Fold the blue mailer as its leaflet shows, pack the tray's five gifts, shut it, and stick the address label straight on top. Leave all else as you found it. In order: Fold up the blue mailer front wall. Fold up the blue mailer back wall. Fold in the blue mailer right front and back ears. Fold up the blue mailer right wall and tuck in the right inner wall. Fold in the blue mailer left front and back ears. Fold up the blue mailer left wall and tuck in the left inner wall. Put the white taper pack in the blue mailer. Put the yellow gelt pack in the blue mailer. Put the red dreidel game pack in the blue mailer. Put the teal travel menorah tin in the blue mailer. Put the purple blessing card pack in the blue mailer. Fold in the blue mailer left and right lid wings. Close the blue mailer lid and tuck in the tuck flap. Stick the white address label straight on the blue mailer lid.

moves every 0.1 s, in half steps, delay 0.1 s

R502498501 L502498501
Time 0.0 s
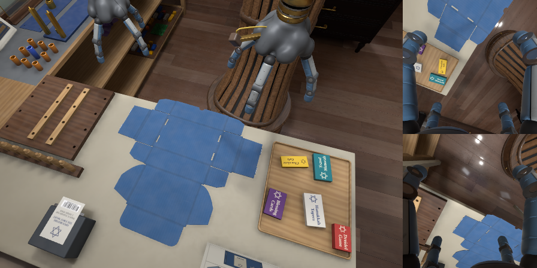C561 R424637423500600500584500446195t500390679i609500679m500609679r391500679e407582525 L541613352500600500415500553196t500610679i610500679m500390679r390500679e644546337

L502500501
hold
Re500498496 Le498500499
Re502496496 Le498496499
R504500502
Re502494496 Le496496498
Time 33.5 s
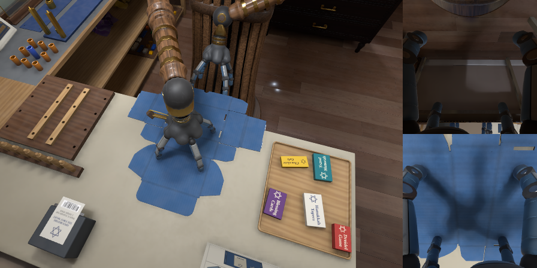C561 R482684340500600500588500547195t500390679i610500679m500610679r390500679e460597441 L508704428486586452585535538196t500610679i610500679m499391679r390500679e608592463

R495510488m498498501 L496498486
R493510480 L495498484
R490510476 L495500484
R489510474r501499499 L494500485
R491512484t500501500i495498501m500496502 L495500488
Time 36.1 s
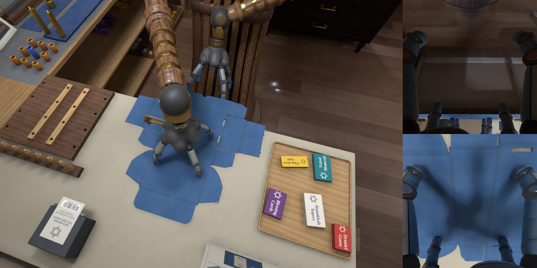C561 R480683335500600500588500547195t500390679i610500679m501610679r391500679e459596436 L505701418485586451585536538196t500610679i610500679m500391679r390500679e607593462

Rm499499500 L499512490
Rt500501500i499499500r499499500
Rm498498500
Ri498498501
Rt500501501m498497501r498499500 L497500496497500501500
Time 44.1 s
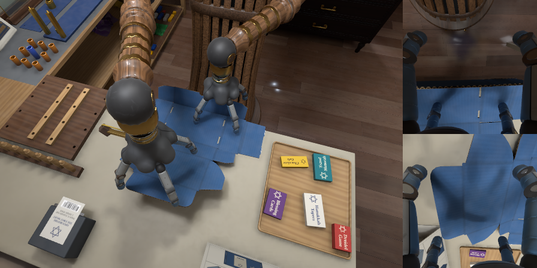C561 R466646302498600494588505547195t500390679i610500678m500610679r390499679e454584411 L516682377506600501589494545196t500610679i610500679m499390678r389500678e586600447

R480438432481500506500 L510500474499532497500
R479442429478500506500 L509500471499534497500
R478460424476500507500 L508500473499534497500m501502501
R477478417474500506500 L506500472499534497500
R474496413471500507500 L504502472496532498500
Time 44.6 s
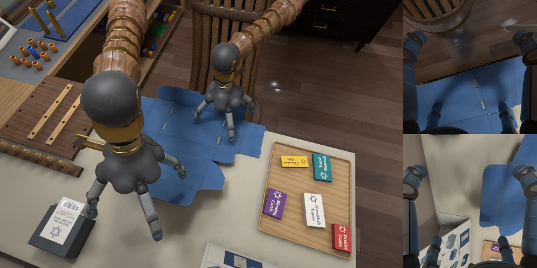C561 R460633280492596475587519545195t500390679i610500678m500610679r390500679e452577402 L518682369506600499599494516196t500610679i610500679m499389678r389500678e585600445

R475506420473500508500 L504506477493528501500m502503501
R486506454481500506500 L504514489484518505500
L504520497476508510500
L504516505483504507500
hold
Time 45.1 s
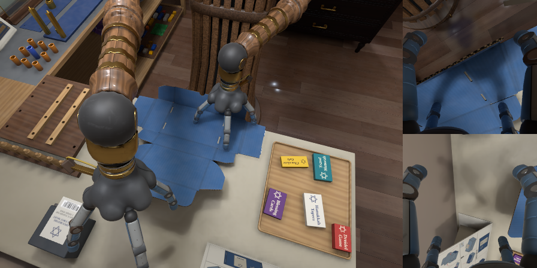C561 R455633266488591460586529541195t500390679i610500678m500610679r390500679e452573398 L519684364499599485600500497196t500611678i610500679m500389678r389500678e590599448

hold
Lt500498501m502503502
R500500500
hold
L501512503500500500500t500497501m501503501
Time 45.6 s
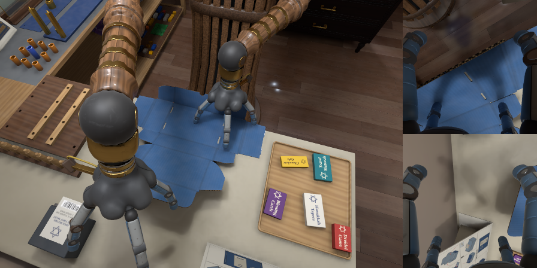C561 R455633266488591460586530541195t500390679i610500678m500610679r390500679e452574398 L519684364499599484600500497196t500611678i610500679m501390679r389500678e591599449

hold
Lm500504501
hold
Lt500496502
hold
R500522500e510498499
R497562494497500501500
R497590494496500503500 Lt500495502
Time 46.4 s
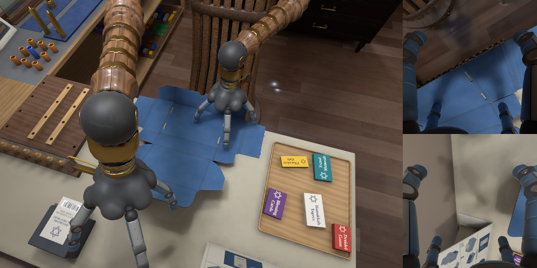C561 R455635266488591460586530541195t500390679i610500678m500610679r390500679e452574398 L519684364499599484600500497196t500611679i610500679m500390679r389500678e591599449

R497594501
R504556518501500498500 Lm500505502
R509490537509500496500
R516448559516498495500m504505498
R521436571521498495500i502503500m505508497 Lt500494502
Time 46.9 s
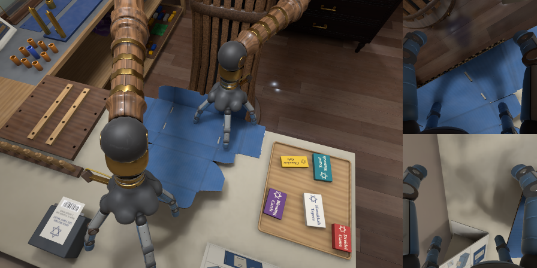C561 R456650267489591461587528541193t500390679i608497679m495603681r390500679e453574398 L519684364500599484600500497196t500611679i610500679m501390679r389500678e591599449

R523442579523498495500i503505500m506512496 Lm499505502
R526454585523498495500m507514495 Lm498505502
R532474592523498496500i504507499m508516494 Lt500493502
R537502600522496498500i503508499m510516494 Lm498505502
R540530597519496499500m510514494
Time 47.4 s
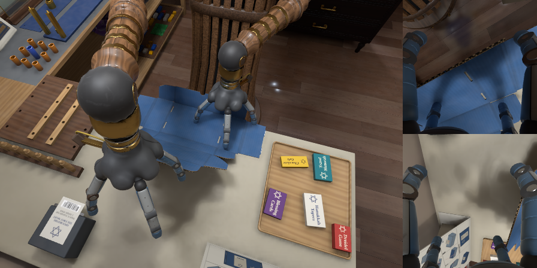C561 R461632287496598479588514545195t500390679i609497680m493605680r390500679e453579404 L519684364499599485600500497196t500611678i610500679m501390679r389500678e591599449

R535536583517496498500i500499500m508506497 Lt500492502
R534554576517494498500i499497500m506502499 Lm498506502
R533566566517492498500m503499501
R533572552515492497500m502497502 Lt500492503m498507502
R532580542514490496500m501496502
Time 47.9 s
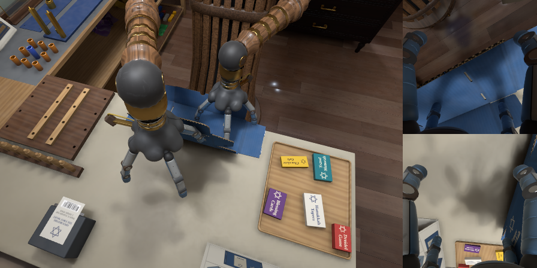C561 R472645310499600494586504551195t500390679i610500679m506618675r390500679e456587416 L519684364499599484600500497196t500611678i610500679m500389678r389500678e591599449

R530580532511488497500m500495502
R528574524506488497500m499496501 Lm497507503
R524566518503488499500m498497501 L498508492r501500500
R523558517500490500500m498499500 L495502479t500491503m497508503
R517542514498494499500m497501500 L492502468t500491503r500500501
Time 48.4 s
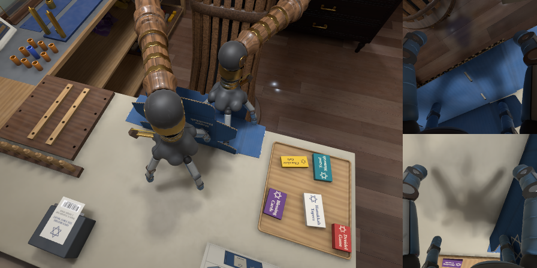C561 R480666318501600504580497560195t500390679i610500679m504609679r390500679e458587417 L519684364500599485600500497196t500610678i610500679m500389678r391500679e591599449

R507520508498496499500m498503499 L490506467r497500500
Rm499505498 L493512476t500494503r495499499
Rm500507498 L496522486t500495502m499504501r495498498
Rm501508497 L498526495m498503501r495498498
Rm502509497 Lt500495502m497502502r494498498
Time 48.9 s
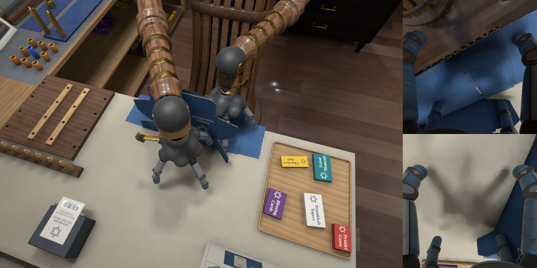C561 R482672319501600503579497562194t500390679i610500679m498604681r390500679e458588418 L517683358500599485600500497195t500608680i611500678m501393680r393501680e586600445

Rm503511496 Lm497501502r494497498
Rm503512496 Li499500501m497500501r494497497
Rm503512495 Lt500495502r495497497
R497498501m503513495 Li498499501m497499500
R469490485499508502500m504513494 Lr494497498
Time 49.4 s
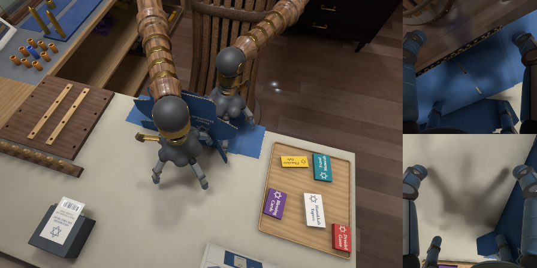C561 R482672319501600503579497562195t500390679i610500679m498606681r390500679e458588418 L517683358500599485600500498196t500609680i611500679m500392680r391501679e586600445

R434478466499516502500m504513494 L502526496t500496501m497500500
R412462465497516501500m504508496
R407454479495512502500m499496502 Lm498501500
R408452493492510502500m498492504 Lr497497498
R408450498492510502500
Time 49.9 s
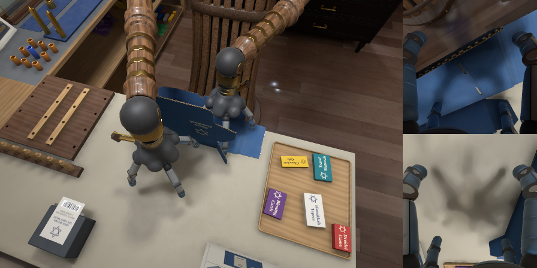C561 R464665313501600501585499552195t500390679i610500679m502618675r390500679e453587416 L517683358500599485600500498196t500609679i610500679m500390679r389500679e586600445

R409450505494508503500m499495502e481510522 Lt500497501r498497498
R411450513494506503500 L502524496499502502500i499500500r498497499
R413452521492506502500
R412452527491506504500 Lr499497500
R414452533494504503500 Lm498502501
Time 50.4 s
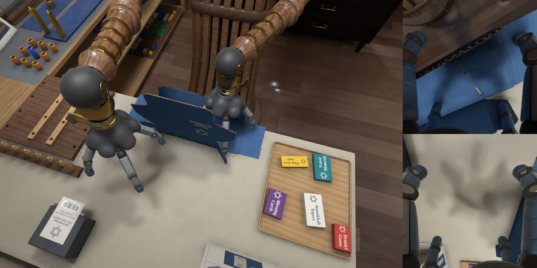C561 R439651315499600492589505546195t500390679i610500679m500610679r390500679e447590424 L517684357500599485600499498196t500609679i609500679m500390679r389500678e586600444

R415452531492504502500 Lt500498501
R414452528492504502500 Lr499497500
R415454531494506503500 Lr500496500
R423456545494508503500
R437462561492508502500 Lm499503501r500496500
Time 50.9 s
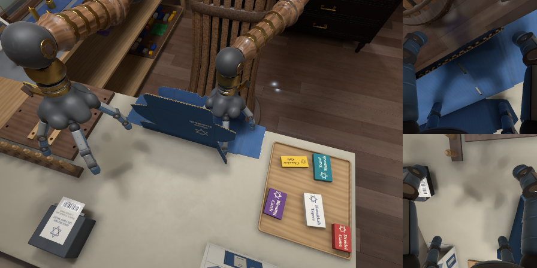C561 R414637324496599484591510541195t500390679i610500679m500610679r390500679e443593432 L517684357500599485600500498196t500609679i609500679m500390679r389500678e586600444

R468480580496512500500
R499496593501514498500 Lt500498501i500501500
R522506598501514498500 Lm498503501r500496501
R530512599502516496500
R535514599504516497500 Li500499500r501496500
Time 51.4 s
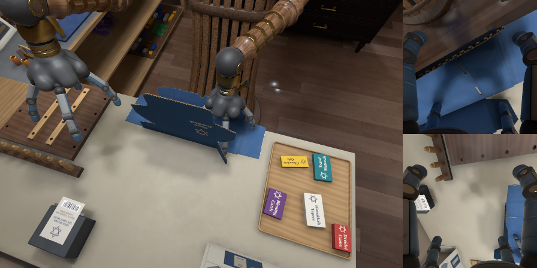C561 R407633346495598480595511530195t500390679i610500679m500610679r390500679e448599451 L517684357500599485600500498196t500609679i609501679m500390678r389501679e586600444

R535514599504514497500
R538522594505516496500 Lm498504502r501495500
R543530587507520495500 Lt500498501i500499500
R551544565510526494500
R558560536511530492500
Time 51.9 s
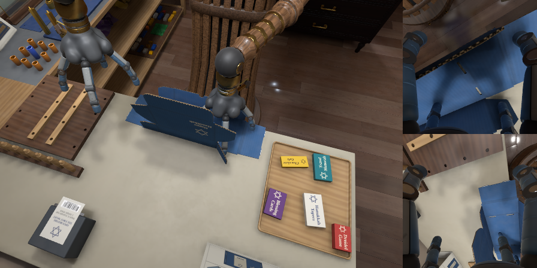C561 R417638373495599484599507514195t500390679i610500679m500610679r390500679e461602474 L517684357500599485600500498196t500609679i610500679m500390678r391500679e586600444

R560570515513532493500 Lt500499501
R557572504515532494500 Lr499496499
R557570499514532492500
R554566497513530493500
R535542499509520496500 Lm499505502
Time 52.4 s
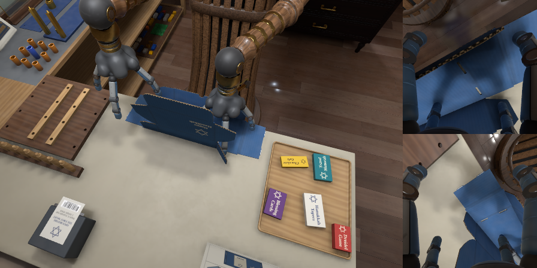C561 R433656379498600496599501483195t500390679i610500679m500610679r390500679e464601479 L517684357500599485600499498196t500609679i610500679m500390679r391500679e586600444

R513514500
hold
hold
hold
Li500500501
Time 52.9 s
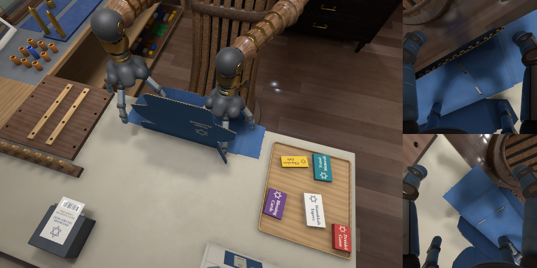C561 R437662379500600500597500475195t500390679i610500679m500610679r390500679e464601478 L517684357500599485600500498196t500610679i610500679m500390679r391500679e586600444

R499502497 Lr498496500
R500502496
Lt500499500
hold
Li499501500
Li498501500
R508518498500502500500t500501500i499500500m500499500 Lm499505503r497495499
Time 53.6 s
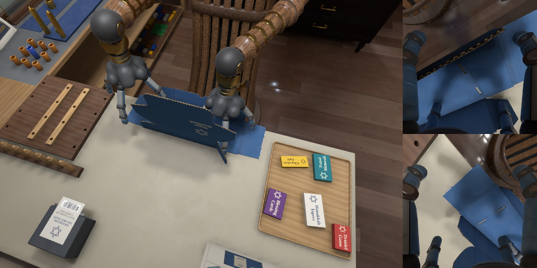C561 R437662379500600500597500475195t500390679i610500679m500610679r390500679e464601478 L517684357500599484600500498196t500610679i611500679m500390679r391500680e586600444

R520552493500508500500 Li499500500r497495498
R530570491498510499500t500505500i495500500m500495500r505500500 Lm499506503
R532562492497506501500t500505502i491500503m500492503r510500503 Lm499506502
R528544495496502503500t500500499i499500500m500499500r501500500 Lt500499501
R525524496t500502499i497500499m500497499r503500499
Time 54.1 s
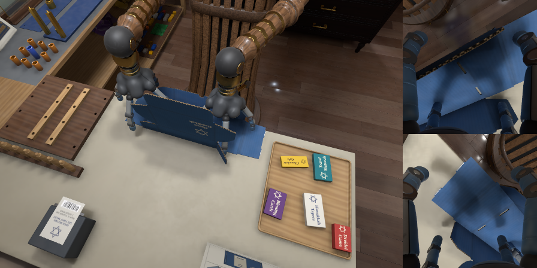C561 R443675377500600500595500469191t500394680i605500680m500605679r395500679e464601478 L517683357500599485600500498196t500610679i609501679m500390679r391500679e586600444

R523510496496500500500t500507498i494500498m500493498r507500498 Li500499500
R520504497t500511500i491500499m500491499r510500499
R514502499497500501500t500510500i489500500m500489500r511500500 Lm499506502
R508502498497500501500t500508500i489500500m500489500r505500500 Li501499500
R506500497497500501500t500506500i488500500m500488500r508500500 Lr496495499
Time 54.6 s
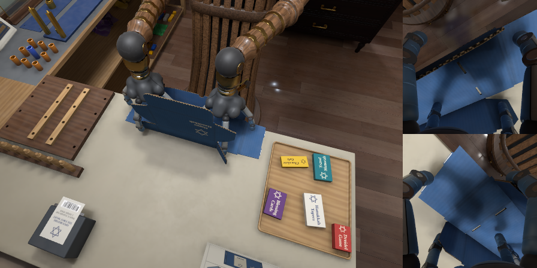C561 R448678376499600497595500469171t500404679i595500679m500595679r405500679e465601480 L517683357500599485600500498196t500610679i609500679m500390679r391500679e586600444

R505500498t500505500i496500500m500490500r511500500 Lm499506502
R505500498t500506500i504500500m500488500r512501500
Rt500507500m500495500r512501500 Li499500500r496495498
R504500497497498501500t500508500m500492500r500501500
R505500498t500508500
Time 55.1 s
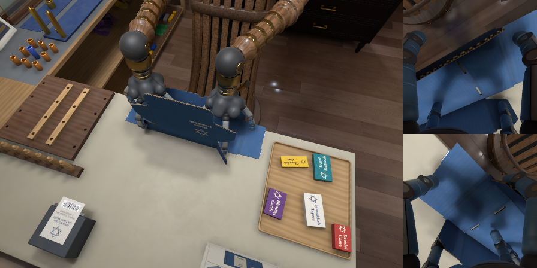C561 R449678376499600496595500469145t500414679i591500679m500579679r419499679e466601481 L517684357500599484600500498196t500610679i611500679m500390679r391500679e586600444

Rt500508500m500490500
R506498497499500502500t500508500m500488500 Lr495495498
R506498497t500507500m500488500 Li500501500
R506498497496498503500t500506500m500488500
R509496496t500504500m500488500
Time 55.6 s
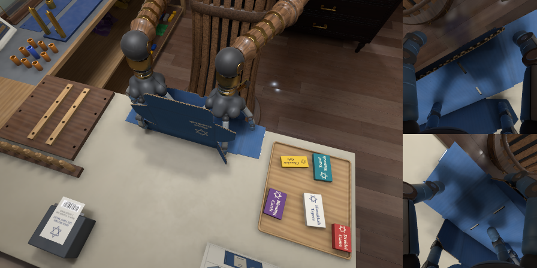C561 R450678376499600494595499468120t500426679i592500679m500566679r417499679e466601482 L517684357500599485600500498196t500610679i610500679m500390679r391500679e586600444

R509496496t500504500m500489500
R510496494t500508500m500488500 Lm500506502
R513494493t500511500m500495500
R515492494t500511500m500492500 Lm501506502r496495498
R517492493t500512500 Li500499500
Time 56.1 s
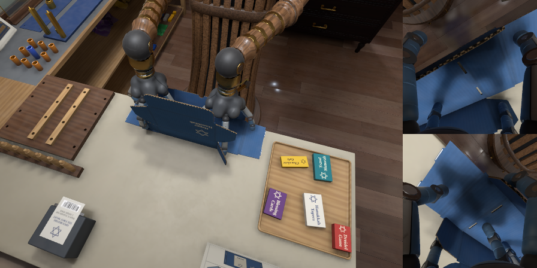C561 R452678375499600493595499468094t500436679i592500679m500550679r417497679e466601482 L517684357500599485600500498196t500611679i610501679m498391679r389500679e586600444

R515492494t500512500m500495500 Lt500497501m503505502
R509494496t500512500m500495500 L504524502r498496499
Rt500509500i499500500m500498500r501502500 Lm504505502
Rt500504497i488500501m500490496r512502500 Lm505505502r499496499
Rt500508496i477500502m500482493r523502500
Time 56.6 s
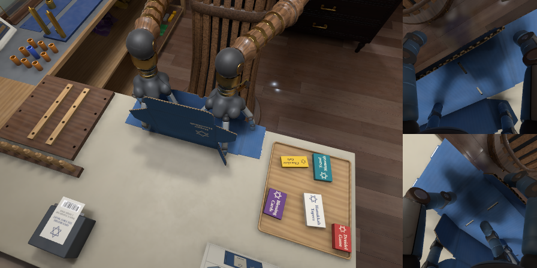C561 R454677374498600493595500469070t500454679i592500679m500544679r416498679e466601482 L517684357500599485600500499196t500611678i610500679m498391679r389499678e585600444

Rt500515493i464500500m500472487r536502497 Lt500496501
Rt500517493i464500497m500473487r536501495 Lm506505502r499497500
Rt500515494i467500494m500479490r534501491
Rt500518495i471500492m500480494r526501492 Lt500496502
Rt500516497i480501493m500485497r518501494 Lm506505502r500498500
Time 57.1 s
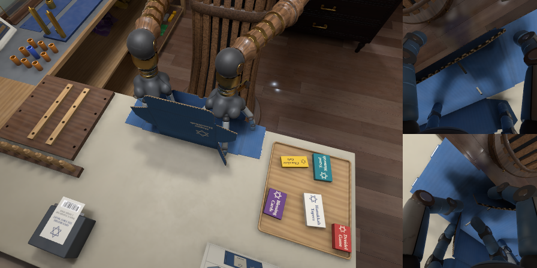C561 R454677374498600493595500469020t500473670i554499678m500513665r454499675e466601482 L517684357500599484600500499196t500611678i610500679m498390679r389499678e586600444

Rt500514498i486501495m500487498r512501497 Lt500495502
Rt500511498i489501496m500488497r510501497 Lm507505502
Rt500507500i497501499m500492500r503501500 Lt500495502r500499500
Rt500479509i499501507m500531513r493501510
R509494496t500478507i500501508m500531511r489501512
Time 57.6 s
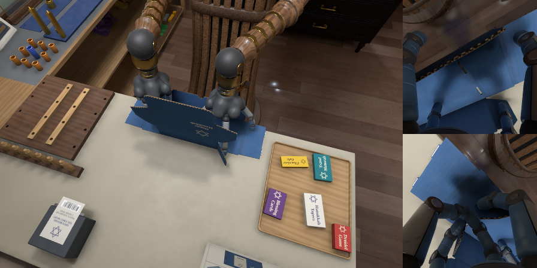C561 R454677374498600493595500470000t500486671i533499671m500500667r473499669e466601482 L517684357500599484600500499196t500611678i610500679m499391679r390499678e586600444

R527484492497500501500i500501509m500533510r490501511 Lt500494502m507504502
R538480489r494501505
R540486490t500499501i500502503r498501503 Lt500494503r500500501
R535490490r500502501 Lt500494503
R533494490503500499500t500501500i499503499r502502499 Lm508504502
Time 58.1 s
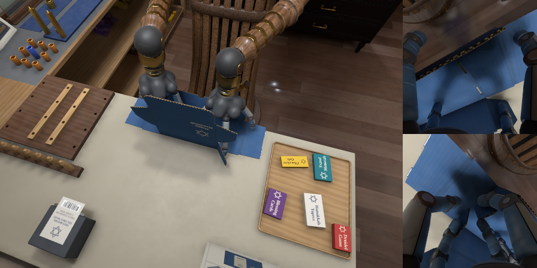C561 R460674372497600492595500469050t500464679i535499682m500534678r461499683e466601481 L517684357500599484600500499196t500611678i610500679m499391679r390499679e586600444

R527496492r503503498 Li500501500
Ri500503498r503503497 Lt500493502m508503501r501501500
R502498501t500501500i500502498m500499500r503503497
R493490505496500500500r503502497
R477474513490498501500t500497500i504501499m500502500r499501498
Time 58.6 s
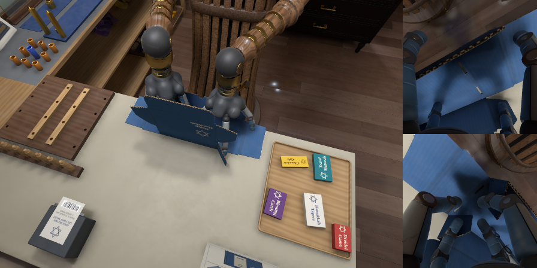C561 R465672371497600493595500469050t500466679i533501680m500535679r465500680e465601479 L517683357500599484600500499196t500610679i610500679m499391679r391500680e586600444

R459452525488494505500t500497500i505501499r497501499
R444446536488490505500t500495500i507501499m500504500r494500499 Li499500501m508503501
R442460544490486506500t500494500i508499500m500507500r492499500 Li499499501
R443480551491482509500t500496500i505499500m500505500r495499501
R447492555490480510500t500492500i508498500m500509500r491499501 Lm509503500
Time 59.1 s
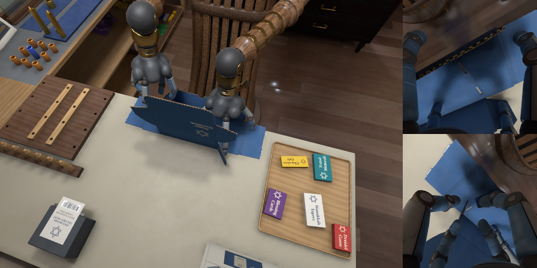C561 R453661378495598482597500477057t500461679i539502678m500538679r462501678e470599493 L517684357500599484600500499196t500610679i610500679m500390679r391500679e586600444

R458498557492478511500t500496500i504499500m500505500r496499501e522478572
R468500558492476510500t500491500i508499500m500509500r491499500e521474571
R478502556492476511500t500497500i503500500m500503500r497500500
R489506553492476511500t500492500i508500500m500508500r492500500 Li498500500
R496514553492476511500t500497500i504500500m500503500r496500500
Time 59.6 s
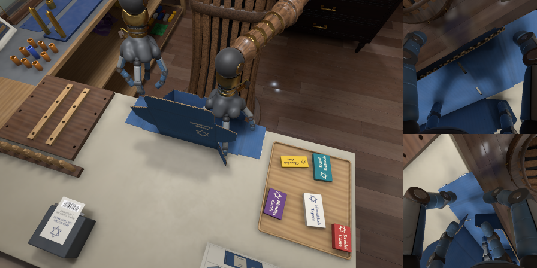C561 R443660393492596472600508499078t500451679i548500679m500548679r452500679e474592513 L517684357500599484600500499196t500610679i610500679m500390678r391500679e585600444

R502520556491476513500t500492500i509500500m500508500r491500500 Lt500493503m509504502
R505530557491474516500t500497500i504500500m500503500r496500500
R505538557491474516500t500492500i508500500m500508500r492500500e493454576 Li500501500
R506544556490476515500t500497500i503500500m500504500r497500500e492454569 Li501501500
R508548552490478515500t500492500i508500500m500509500r492500500e487458561 Lt500493502
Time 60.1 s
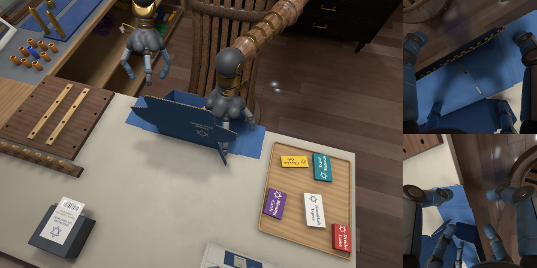C561 R443667408488592462595522522092t500444679i556500679m500555679r444500679e473581534 L517684357500599484600500499196t500610679i608500679m500390679r391500679e585600444

R507552545488480514500t500497500i503500500m500504500r497500500e488466548
R503552536489484512500t500492500i508500500m500508500r492500500e492474535
R502552526487488511500t500497500i504500500m500503500r497500500e497484519
R498554512485494510500t500492500i508500500m500508500r492500500e504494505
R496558507485498507500t500497500i504500500m500503500r496500500e512504495
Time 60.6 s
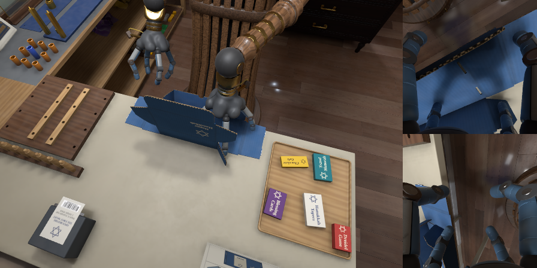C561 R444680419484585450586537535110t500435679i565500679m500565679r436500679e471573545 L517684357500599484600500499196t500610679i610500679m500390679r391500679e585601444

R495562502484500505500t500492500i508500500m500508500r491500500e516512484 Li500499500
R494568499482500504500t500497500i503500500m500504500r496500500e519518474
R491568495481500506500t500493500i508500500m500508500r492500500e521522466
R490566492481502506500t500497500i504500500m500504500r497500500 Lt500494502
R489560487481502506500t500492500i508500500m500508500r492500500
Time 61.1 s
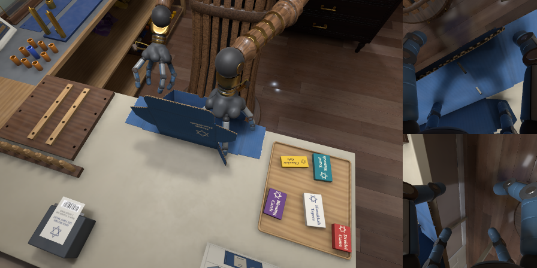C561 R442698420480575437583547529125t500427679i572500679m500572679r428500679e475577540 L517684357500599484600500499196t500610679i610500679m500390679r391500679e585600444

R485542478485500506500t500497500i503500500m500504500r497500500
R482518465t500492500i508500500m500508500r492500500
R486502467t500497500i504500500m500504500r496500500
R493498483501500498500t500492500i509500500m500508500r491500500 Lm509505501
Rt500489500i512500500m500511500r488500500
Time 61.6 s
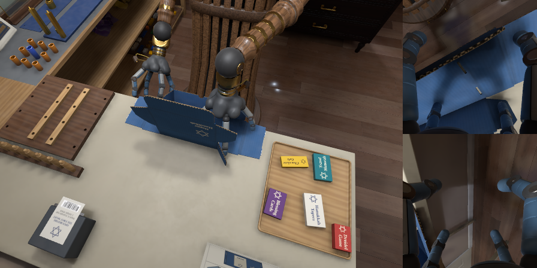C561 R438706413477567429581553524143t500418679i581500679m500581679r419500679e476583530 L517684357500599484600500499196t500610679i610500679m500390679r391500679e585600444

Rt500482500i516500500m500516500r484500500 Li499501500
Rt500484500i518500500m500518500r482500500 Lt500493503
Rt500486501i518500500m500518500r482500500 Lm509505502
Rt500490500m500513500r487500499
Rt500493500
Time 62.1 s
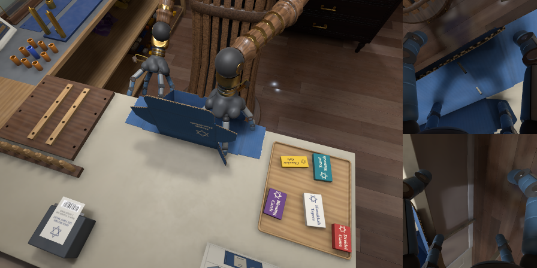C561 R438706413478567429582552524186t500397679i603500679m500603679r396500679e475584530 L517684357500599484600500499196t500610679i609501679m500390678r391500679e585600444

Rt500496499m500502500 Li501499500
hold
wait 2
Li499500501
hold
hold
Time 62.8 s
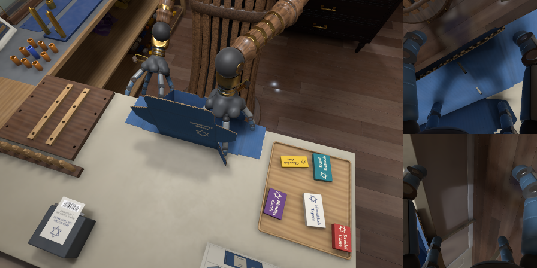C561 R438706413478567429582552524195t500390679i610500679m500610679r390500679e475583530 L517684357500599484600500499196t500610679i611500679m500390679r391500679e585600444

R498482499 Lm510505502
R496464498
R500462496 Lt500494502
R504466493498500499500r500499500 Li499500500
R509470491498500495500
